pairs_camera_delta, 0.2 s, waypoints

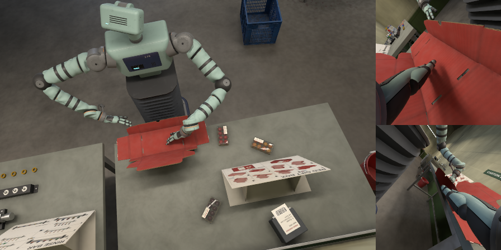R -408 1 1495, 41 47 78, 87 4 -49, 25, tips 46 87 63, 22 120 81, 3 129 86. L -36 85 1400, 25 40 88, 95 -29 -13, 25, tips 47 -87 62, 23 -120 81, 5 -129 86. Base. Camera 2096, -9 -43 -90

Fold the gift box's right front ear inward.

R: position x=+10 y=+47 z=-48 rotation rx=+0.1 ry=-2.0 rz=-0.8 grip=-1 thumb thumb_x=+0 thumb_y=-1 thumb_z=+0 index index_x=+0 index_y=-1 index_z=+1 middle middle_x=+0 middle_y=+1 middle_z=-1 | L: position x=+4 y=+2 z=+7 rotation rx=+1.4 ry=+1.9 rz=-0.8 grip=-15 thumb thumb_x=+0 thumb_y=+0 thumb_z=+0 index index_x=+1 index_y=+1 index_z=+1 middle middle_x=+1 middle_y=+19 middle_z=+16 | base forward=+0 left=+0 turn_left=+0.0
